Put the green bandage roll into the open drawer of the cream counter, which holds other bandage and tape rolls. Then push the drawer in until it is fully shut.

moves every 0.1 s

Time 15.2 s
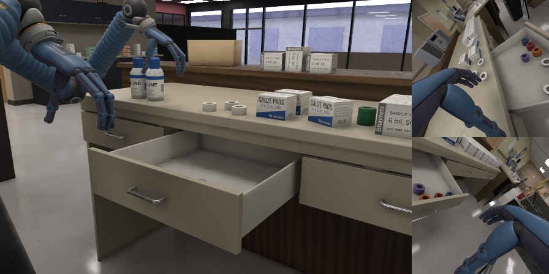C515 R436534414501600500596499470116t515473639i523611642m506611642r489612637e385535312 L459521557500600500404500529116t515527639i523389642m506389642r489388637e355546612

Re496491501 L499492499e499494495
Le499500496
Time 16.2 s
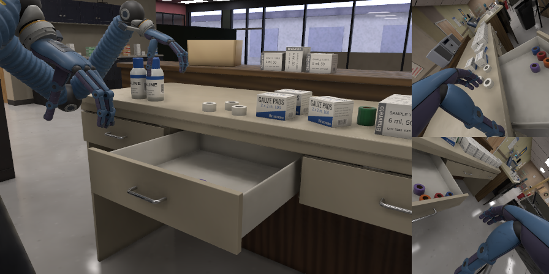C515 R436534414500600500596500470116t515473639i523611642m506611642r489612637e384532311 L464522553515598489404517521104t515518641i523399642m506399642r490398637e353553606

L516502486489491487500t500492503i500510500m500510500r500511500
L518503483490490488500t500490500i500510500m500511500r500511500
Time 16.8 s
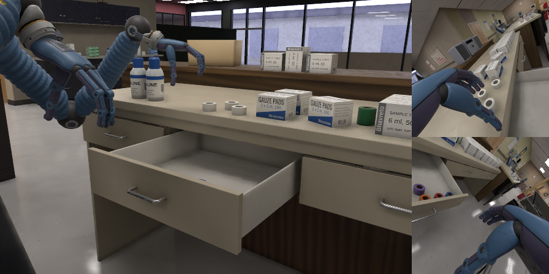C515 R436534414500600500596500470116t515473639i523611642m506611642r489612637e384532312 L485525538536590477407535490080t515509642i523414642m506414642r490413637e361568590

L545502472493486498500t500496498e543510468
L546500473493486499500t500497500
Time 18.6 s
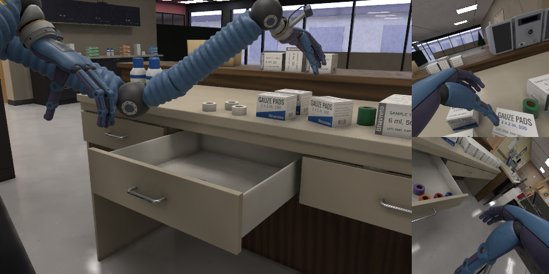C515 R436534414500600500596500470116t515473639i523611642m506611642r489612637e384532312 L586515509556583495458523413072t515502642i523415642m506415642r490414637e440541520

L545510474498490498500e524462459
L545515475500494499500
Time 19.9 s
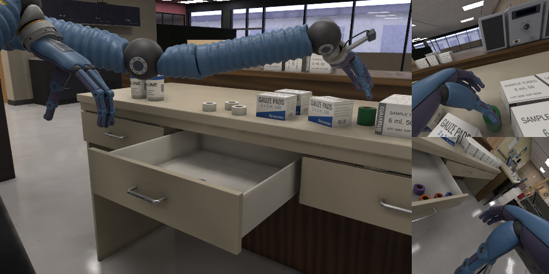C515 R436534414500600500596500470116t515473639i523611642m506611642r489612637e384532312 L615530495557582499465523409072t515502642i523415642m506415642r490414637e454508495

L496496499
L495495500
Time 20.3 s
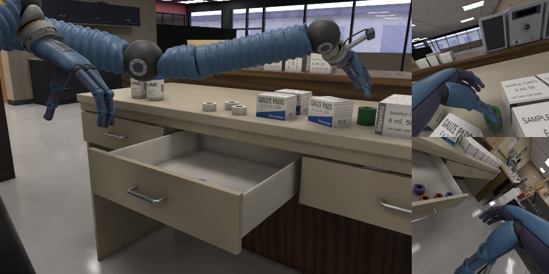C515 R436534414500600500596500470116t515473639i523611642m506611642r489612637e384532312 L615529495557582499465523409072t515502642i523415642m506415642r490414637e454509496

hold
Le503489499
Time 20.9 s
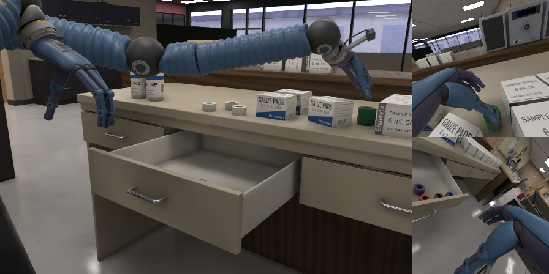C515 R436534414500600500596500470116t515473639i523611642m506611642r489612637e384532312 L615530495558582499465524409072t515502642i523415642m506415642r490414637e454507501

Le504484505
L497497499e504485503
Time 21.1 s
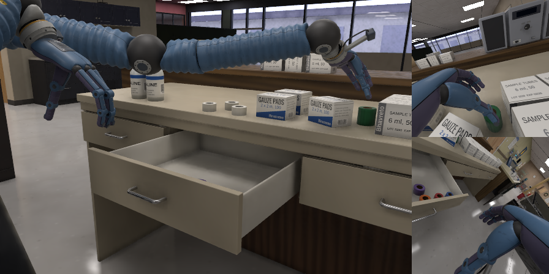C515 R436534414500600500596500470116t515473639i523611642m506611642r489612637e384532312 L615530495557582499465524409072t515502642i523415642m506415642r490414637e455505503

Le504484503
Le504484501
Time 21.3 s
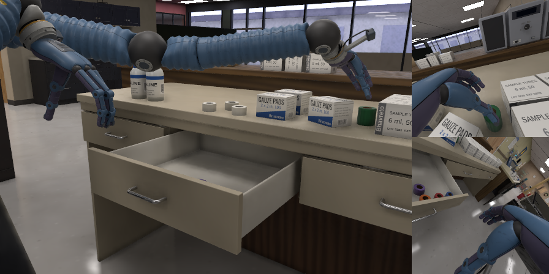C515 R436534414500600500596500470116t515473639i523611642m506611642r489612637e384532312 L615530494558582499465524409072t515502642i523415642m506415642r490414637e455503506

Le504483500
Le504483499
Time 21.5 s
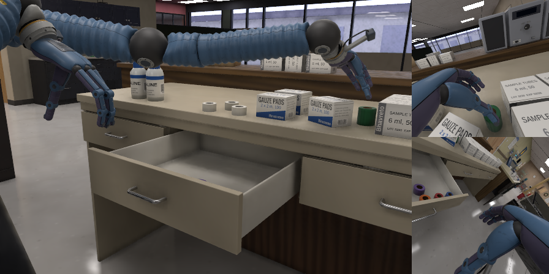C515 R436534414500600500596500470116t515473639i523611642m506611642r489612637e384532312 L615530495558582499465524409072t515502642i523415642m506415642r490414637e456500508

Le503484497
Le503485496
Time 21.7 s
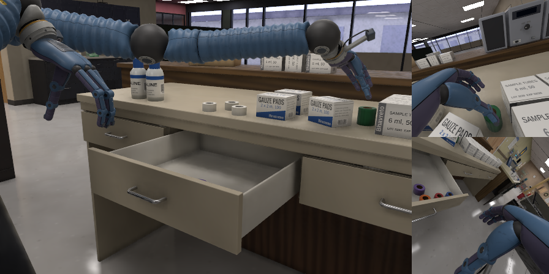C515 R436534414500600500596500470116t515473639i523611642m506611642r489612637e384532312 L615530495558582499465524409072t515502642i523415642m506415642r490414637e456498510

Le504485494
Le504485493
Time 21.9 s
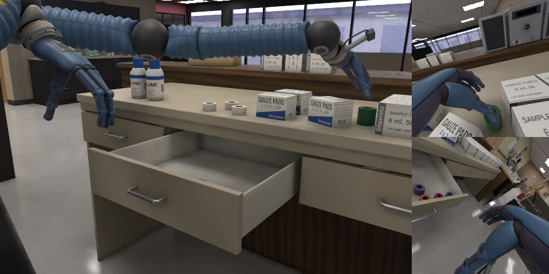C515 R436534414500600500596500470116t515473639i523611642m506611642r489612637e384532312 L615530494558582499465524409072t515502642i523415642m506415642r490414637e456495511

Le502486493
Le502487492
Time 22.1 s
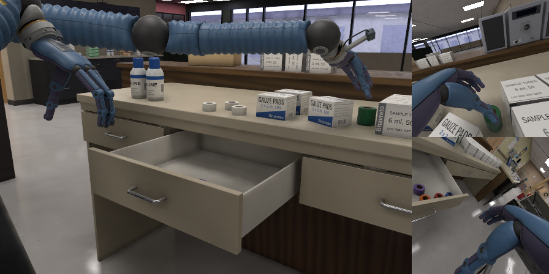C515 R436534414500600500596500470116t515473639i523611642m506611642r489612637e384532312 L615530495558582499465524409072t515502642i523415642m506415642r490414637e457492513

Le502486490
Le502487489
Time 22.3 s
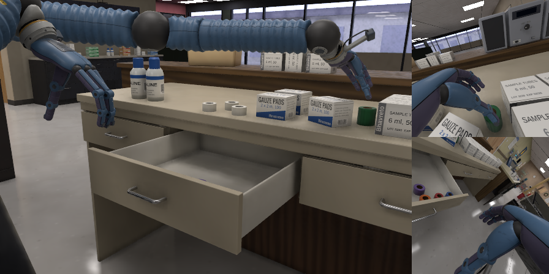C515 R436534414500600500596500470116t515473639i523611642m506611642r489612637e384532312 L615530495558582499465524409072t515502642i523415642m506415642r490414637e457489513

Le502487488
Le502488487
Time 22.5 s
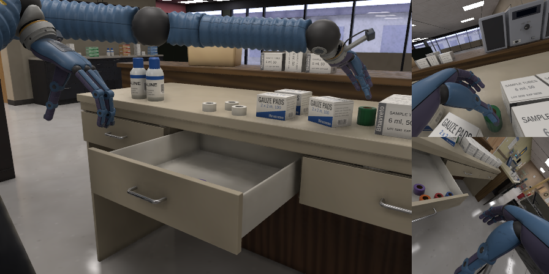C515 R436534414500600500596500470116t515473639i523611642m506611642r489612637e384532312 L615530495558582499465524409072t515502642i523415642m506415642r490414637e457485514

Le502488486
Le501489486
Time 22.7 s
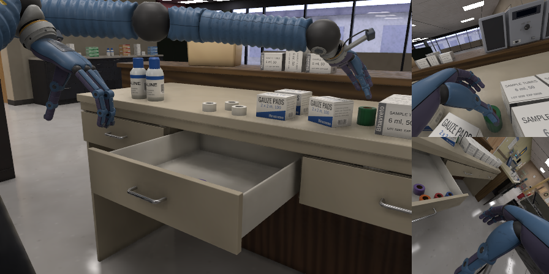C515 R436534414500600500596500470116t515473639i523611642m506611642r489612637e384532312 L615530495558582499465524409072t515502642i523415642m506415642r490414637e458482513

Le502493485
hold
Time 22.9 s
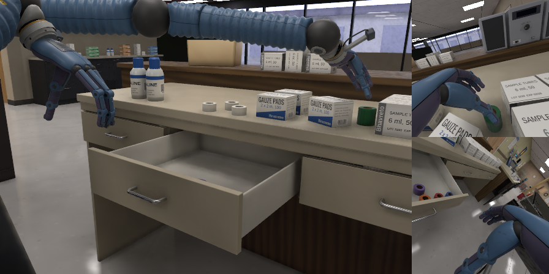C515 R436534414500600500596500470116t515473639i523611642m506611642r489612637e384532312 L615530495558582499465524409072t515502642i523415642m506415642r490414637e458479513

hold
hold
hold
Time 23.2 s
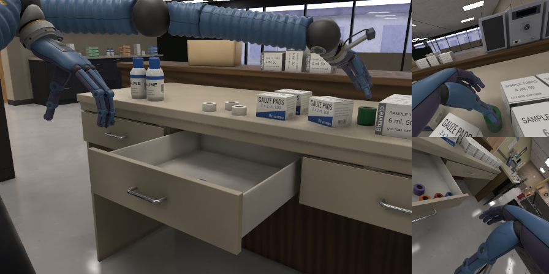C515 R436534414500600500596500470116t515473639i523611642m506611642r489612637e384532312 L615529495557582499465523409072t515502642i523415642m506415642r490414637e458478513

L498509499t500497501i500504500m500504500r500503500
L498520498t500493501i500507500m500507500r500507500
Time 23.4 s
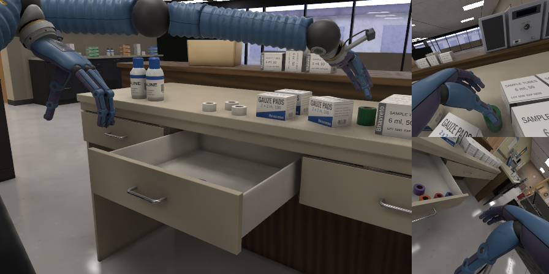C515 R436534414500600500596500470116t515473639i523611642m506611642r489612637e384532312 L615531495557582499465523409071t515502642i523416642m506416642r490415637e458479512

L498527498t500490501i500510500m500510500r500510500
L498528499t499489501i500510500m500510500r500511500
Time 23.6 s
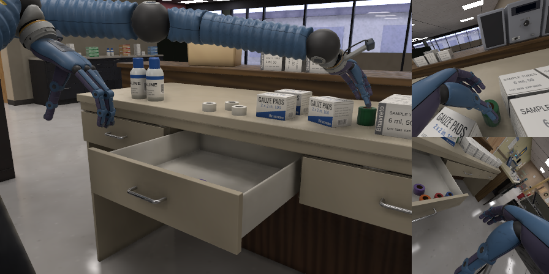C515 R436534414500600500596500470116t515473639i523611642m506611642r489612637e384532312 L615537494557582499465523409058t515496643i523422642m506422642r490421637e458483510

L497526499t500499500i500501500m500501500r500506500
L496521499t500495501i500504500m500502500r500506500
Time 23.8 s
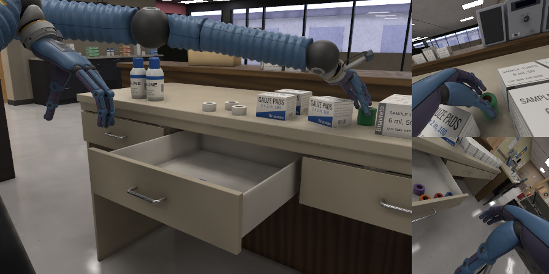C515 R436534414500600500596500470116t515473639i523611642m506611642r489612637e384532312 L615544494557582499465523409049t515490644i523427642m506426642r490427637e458487507

L496510501t500498500i500502500m500502500r500501500
Lt500495500i500505500m500505500r500502500
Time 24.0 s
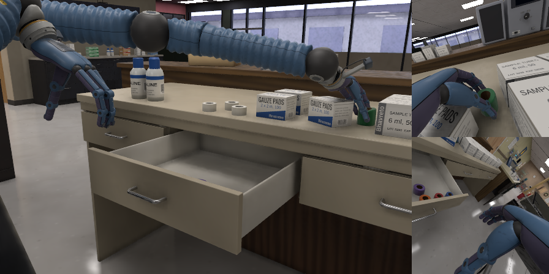C515 R436534414500600500596500470116t515473639i523611642m506611642r489612637e384532312 L615547494557582499465523409047t516489644i523428642m506427642r490429637e457489507

Lt499499500i500501500m500501500r500502500
Lt499494500i499504499m500501499r500505500
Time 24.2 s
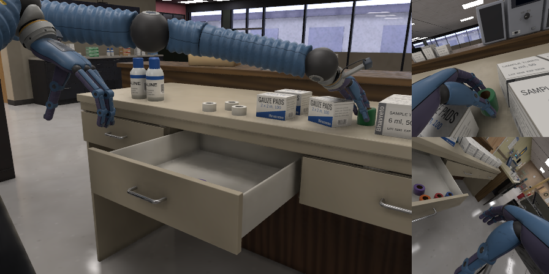C515 R436534414500600500596500470116t515473639i523611642m506611642r489612637e384532312 L615547494557582499465523409044t516488644i523429642m506429642r490430637e457489507

Lt500490501i499507498m500503499r500505500
L497498499t500488501
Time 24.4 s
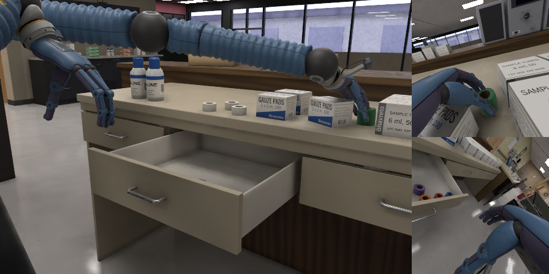C515 R436534414500600500596500470116t515473639i523611642m506611642r489612637e384532312 L615547494557582499465523409039t515485644i523431642m506429641r490433637e457489506

Li500506499m500504500r500503500
Lt500495500i500504500r500503500
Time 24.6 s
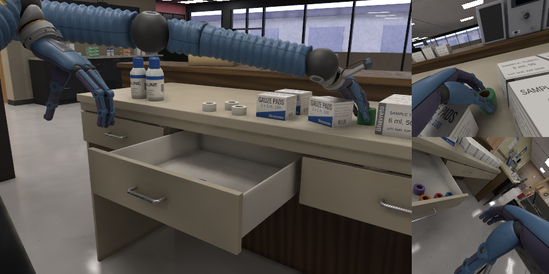C515 R436534414500600500596500470116t515473639i523611642m506611642r489612637e384532312 L615547494557582499465523409033t515481645i523433641m506431642r490435637e457489506

Lt500498500r500503500
Lt500499500i500503500m500502500
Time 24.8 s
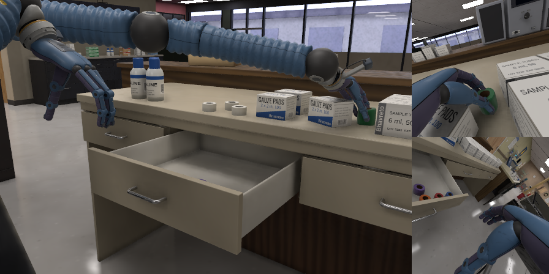C515 R436534414500600500596500470116t515473639i523611642m506611642r489612637e384532312 L615547494557582499465523409033t515481645i523434642m506432642r490437637e457489506

Lt500499500r500502500
Lt500499500i500502500
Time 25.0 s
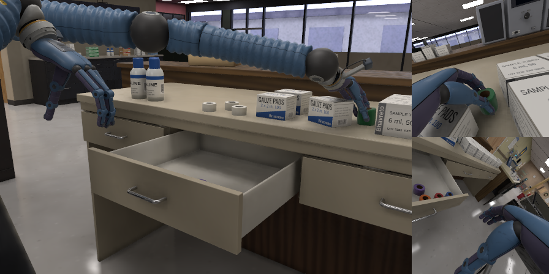C515 R436534414500600500596500470116t515473639i523611642m506611642r489612637e384532312 L615547494557582499465523409034t515482645i523434642m506433642r490439637e457489506

Lt500499500
Lt500499500
hold
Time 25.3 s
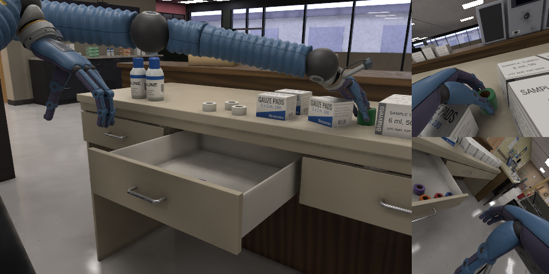C515 R436534414500600500596500470116t515473639i523611642m506611642r489612637e384532312 L615547494557582499465523409035t515483644i523434642m506433642r490439637e457489506

L496497500t500499500
hold
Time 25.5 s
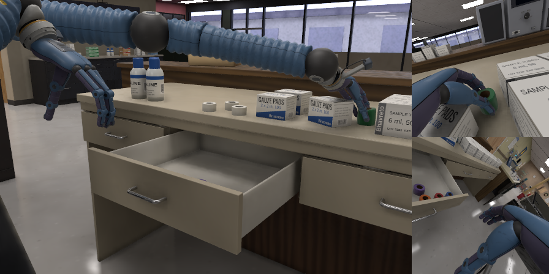C515 R436534414500600500596500470116t515473639i523611642m506611642r489612637e384532312 L615547494557582499465523409035t515483644i523434642m506433642r490439637e457489506

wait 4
Li500501500
hold
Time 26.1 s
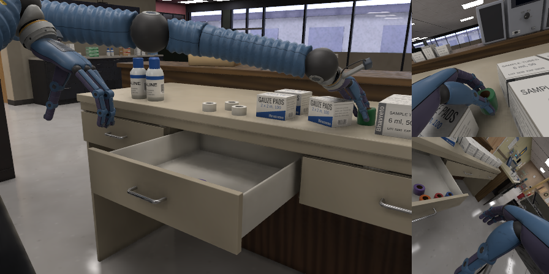C515 R436534414500600500596500470116t515473639i523611642m506611642r489612637e384532312 L615547494557582499465523409035t515483644i523434642m506433642r490439637e457489507

hold
hold
hold
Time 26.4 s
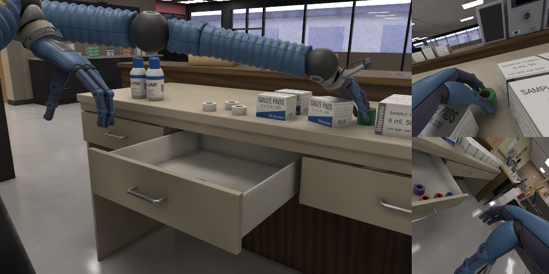C515 R436534414500600500596500470116t515473639i523611642m506611642r489612637e384532312 L615547494557582499465523409035t515483644i523433643m506433642r490439637e457489507

hold
hold
L496482499e501493493
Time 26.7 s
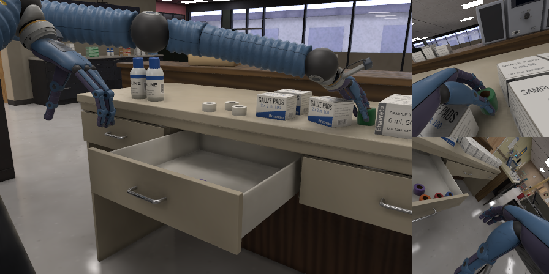C515 R436534414500600500596500470116t515473639i523611642m506611642r489612637e384532312 L615547494557582499465523409035t515483644i523433643m506433642r490439637e457489507

L496466499
L494454499
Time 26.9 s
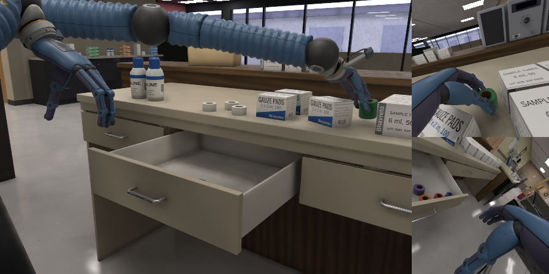C515 R436534414500600500596500470116t515473639i523611642m506611642r489612637e384532312 L615539494558582499465523409035t515483644i523433643m506433642r490439637e458484509

L493457498
L495470499
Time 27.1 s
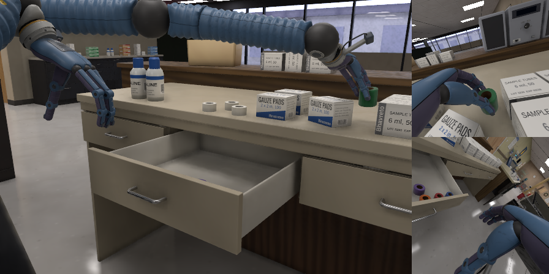C515 R436534414500600500596500470116t515473639i523611642m506611642r489612637e384532312 L614530494558582499465523409035t515483644i523433643m506433642r490439637e458479514

hold
L498498499
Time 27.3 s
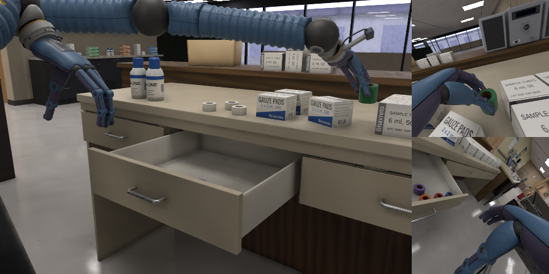C515 R436534414500600500596500470116t515473639i523611642m506611642r489612637e384532312 L613530494557582499465523409035t515483644i523433643m506433642r490439637e458478514

hold
hold
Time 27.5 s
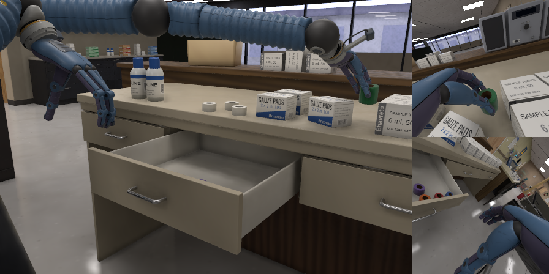C515 R436534414500600500596500470116t515473639i523611642m506611642r489612637e384532312 L614530494557582499465523409035t515483644i523433643m506433642r490439637e458478514

hold
L497496500
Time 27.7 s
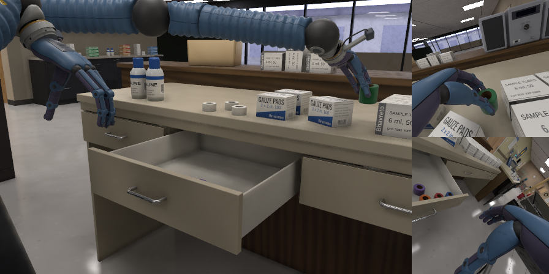C515 R436534414500600500596500470116t515473639i523611642m506611642r489612637e384532312 L614530494557582499465523409035t515483644i523433643m506433642r490439637e458478514

hold
hold
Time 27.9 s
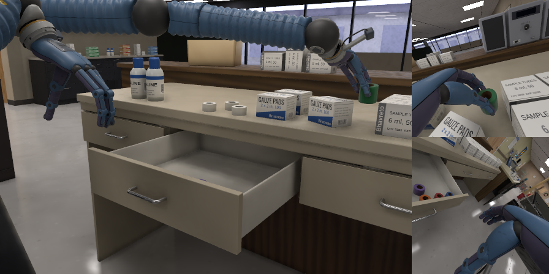C515 R436534414500600500596500470116t515473639i523611642m506611642r489612637e384532312 L614529494557582499465523409035t515483644i523433643m506433642r490439637e458478514

hold
hold
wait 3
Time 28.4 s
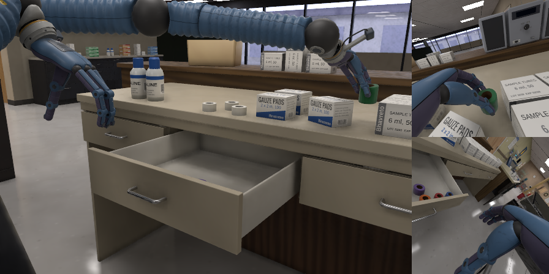C515 R436534414500600500596500470116t515473639i523611642m506611642r489612637e384532312 L614529494557582499465523409035t515483644i523433643m506433642r490439637e458478514

hold
hold
hold
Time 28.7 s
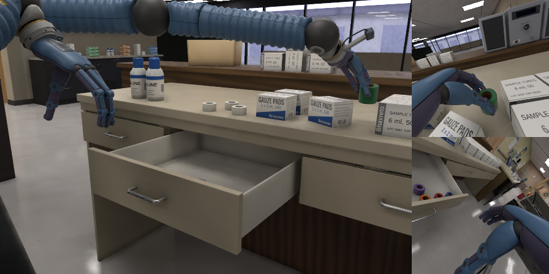C515 R436534414500600500596500470116t515473639i523611642m506611642r489612637e384532312 L614529494557582499465523409035t515483644i523434643m506433642r490439637e458478514

L498497499
hold
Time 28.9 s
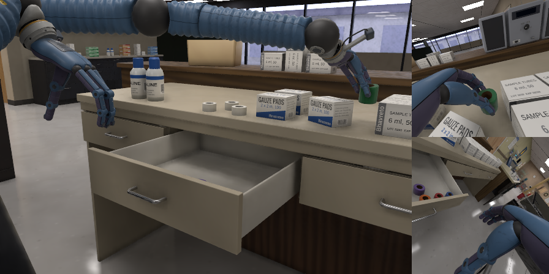C515 R436534414500600500596500470116t515473639i523611642m506611642r489612637e384532312 L614529494557582499465523409035t515483644i523434643m506433642r490439637e458478514

hold
hold
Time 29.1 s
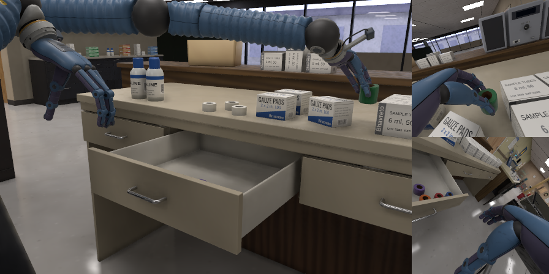C515 R436534414500600500596500470116t515473639i523611642m506611642r489612637e384532312 L614529494557582499465523409035t515483644i523434643m506433642r490439637e458478514

hold
hold
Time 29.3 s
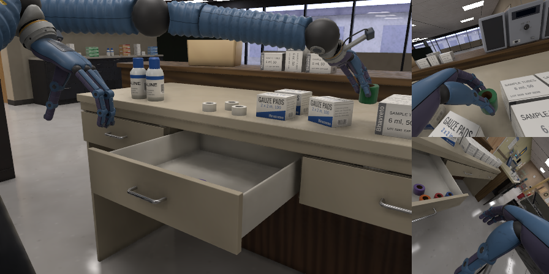C515 R436534414500600500596500470116t515473639i523611642m506611642r489612637e384532312 L614529494557582499465523409035t515483644i523434643m506433642r490439637e458478514

hold
hold
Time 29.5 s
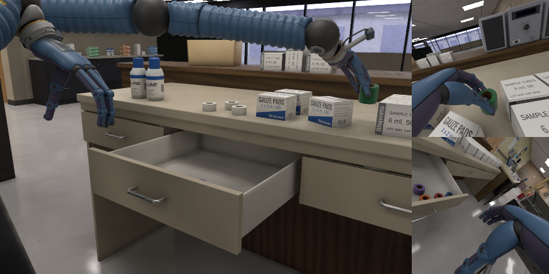C515 R436534414500600500596500470116t515473639i523611642m506611642r489612637e384532312 L614529494557582499465523409035t515483644i523434643m506433642r490439637e458478514

hold
hold
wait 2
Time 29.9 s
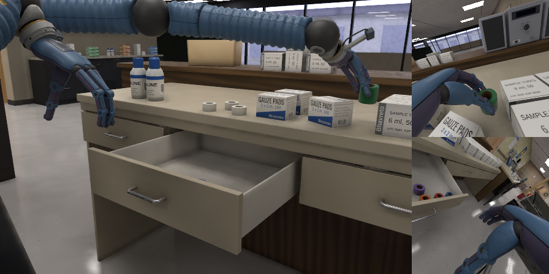C515 R436534414500600500596500470116t515473639i523611642m506611642r489612637e384532312 L614529494557582499465523409035t515483644i523434643m506433642r490439637e458478514

hold
hold
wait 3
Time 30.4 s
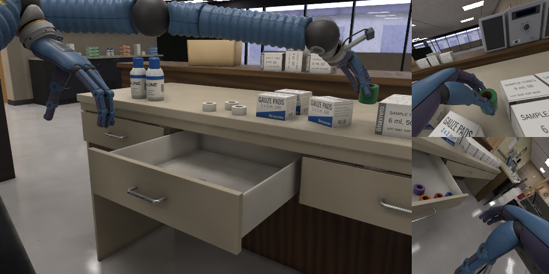C515 R436534414500600500596500470116t515473639i523611642m506611642r489612637e384532312 L614529494557582499465523409035t515483644i523434643m506433642r490439637e458478514

hold
hold
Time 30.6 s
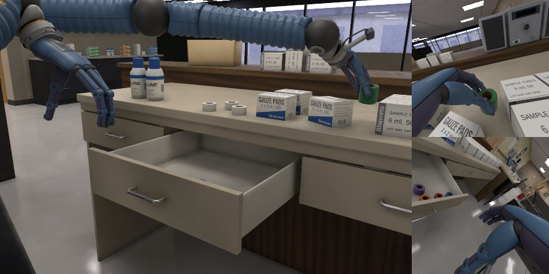C515 R436534414500600500596500470116t515473639i523611642m506611642r489612637e384532312 L614529494557582499465523409035t515483644i523434643m506433642r490439637e458478514

hold
hold
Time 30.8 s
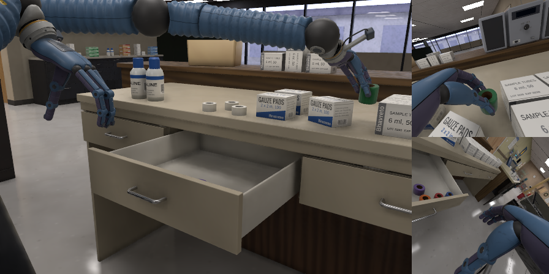C515 R436534414500600500596500470116t515473639i523611642m506611642r489612637e384532312 L614529494557582499465523409035t515483644i523434643m506433642r490439637e458478514

hold
hold
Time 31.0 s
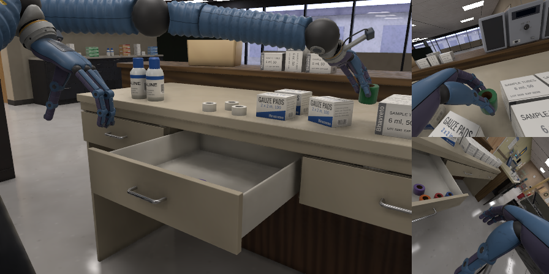C515 R436534414500600500596500470116t515473639i523611642m506611642r489612637e384532312 L614529494557582499465523409035t515483644i523434643m506433642r490439637e458478514

hold
hold
